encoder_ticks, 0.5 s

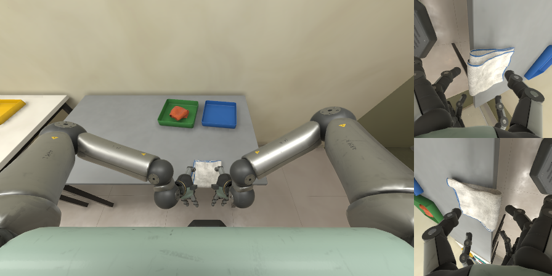R joints 77 24 -119 135 -65 -64 9, 354 -47 57, 48 25 -84, -87 -1 -49, 84, tips 0 -52 145, 23 103 129, 0 51 147, -23 100 132. L joints 71 33 -113 137 -60 -67 -6, 353 65 54, 48 -24 -84, 87 0 50, 84, tips 0 52 145, 23 -103 129, 0 -50 147, -23 -102 129. Torso joints 774. Base. Head 0 53. Camera 128 1 692, 60 0 -80, 0 -100 0
2929,2316,699,3589,1311,1320,2152,84,0,-52,145,23,103,129,0,51,147,-23,100,132,2855,2424,758,3604,1370,1291,1984,84,0,52,145,23,-103,129,0,-50,147,-23,-102,129,774,0,0,2048,2049,2652

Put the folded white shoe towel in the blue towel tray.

2948,2339,590,3506,1645,1340,1865,85,0,-52,145,23,102,129,0,51,147,-23,104,128,2881,2417,649,3511,1679,1325,1737,84,0,51,145,23,-102,129,0,-50,147,-23,-103,129,774,0,0,2048,2049,2652
